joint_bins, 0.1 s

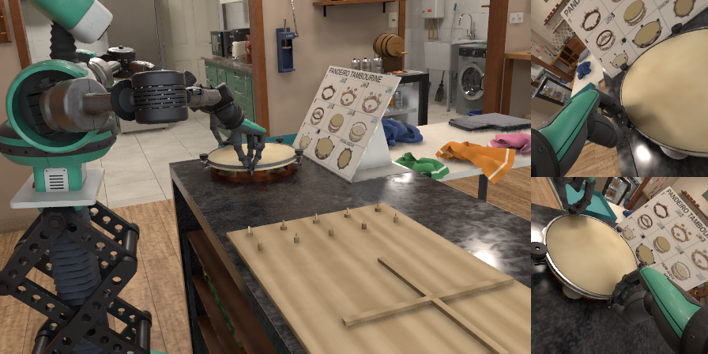R joints 105 47 -105 119 67 -48 41, 464 -36 66, 4 2 -100, 75 66 4, 14, tips 13 33 123, 23 59 124, 6 64 125, -10 43 56, -22 42 51. L joints 121 74 -122 136 51 -70 81, 437 237 66, 4 0 -100, -98 -19 -4, 13, tips 16 -32 124, 26 -61 126, 6 -60 125, -10 -43 56, -22 -42 51. Torso joints 281. Base. Camera 258 -1365 444, 18 94 -30, 98 -20 -6

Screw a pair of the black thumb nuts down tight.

127 125 129 131 115 118 152 1 128 128 128 128 128 128 128 128 128 128 128 128 128 128 128 128 135 128 127 133 141 105 0 128 129 128 128 128 128 128 127 128 128 128 128 128 128 128 128 128 128 128
